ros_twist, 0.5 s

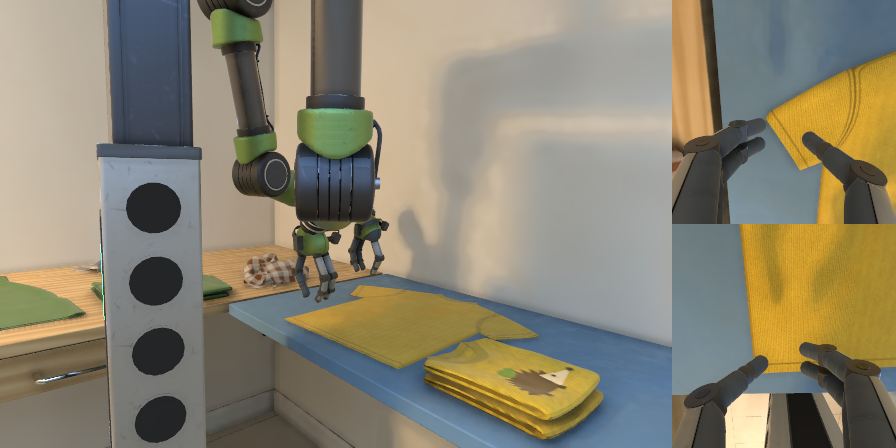R 236 156 866, 6 -4 -100, 31 -95 6, 34, tips 0 -26 145, 12 25 147, -12 25 147. L 485 329 863, 5 8 -100, 16 -99 -7, 39, tips 0 29 145, 12 -28 147, -12 -28 147. Base. Camera -178 -701 1133, 48 87 -12, 88 -48 2

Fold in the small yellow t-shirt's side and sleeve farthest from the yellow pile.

right_twist: {linear: {x: -0.036, y: 0.002, z: -0.002}, angular: {x: 0.06, y: 0.06, z: -0.09}}
right_gripper: {position: 0.034}
right_thumb: {thumb_x: 0.000, thumb_y: 0.000, thumb_z: 0.000}
right_index: {index_x: 0.000, index_y: 0.000, index_z: 0.000}
right_middle: {middle_x: 0.000, middle_y: 0.000, middle_z: 0.000}
left_twist: {linear: {x: -0.012, y: -0.034, z: -0.001}, angular: {x: -0.10, y: 0.07, z: 0.13}}
left_gripper: {position: 0.040}
left_thumb: {thumb_x: 0.000, thumb_y: 0.000, thumb_z: 0.000}
left_index: {index_x: 0.000, index_y: 0.000, index_z: 0.000}
left_middle: {middle_x: 0.000, middle_y: 0.000, middle_z: 0.000}
cmd_vel: {linear: {x: 0.000, y: 0.000}, angular: {z: 0.000}}
